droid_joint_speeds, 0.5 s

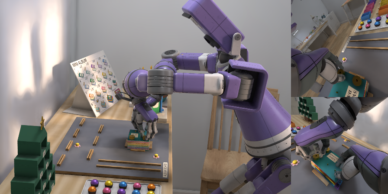R joints 113 41 -100 128 41 -56 91, 435 18 76, -10 32 -94, 95 31 0, 14, tips 15 33 124, 23 61 125, 6 61 125, -10 41 66. L joints 125 23 -109 95 112 -104 -150, 420 113 77, 0 -1 -100, 77 -64 1, 15, tips 16 -30 125, 24 -60 125, 6 -61 125, -10 -43 55. Torso joints 378. Base. Camera 365 1854 763, 4 -96 -28, -100 -5 6

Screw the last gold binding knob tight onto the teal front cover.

[0.00, 0.00, 0.00, 0.00, 0.00, 0.00, 0.00, 0.84, 0.000, 0.000, 0.000, 0.000, 0.000, 0.000, 0.000, 0.000, 0.000, 0.000, 0.000, 0.000, -0.01, 0.01, 0.01, -0.02, 0.04, 0.01, 0.07, 0.99, 0.003, 0.026, 0.008, 0.004, -0.012, 0.004, 0.000, -0.012, 0.006, 0.000, 0.000, 0.000, 0.001, 0.000, 0.000, 0.000]
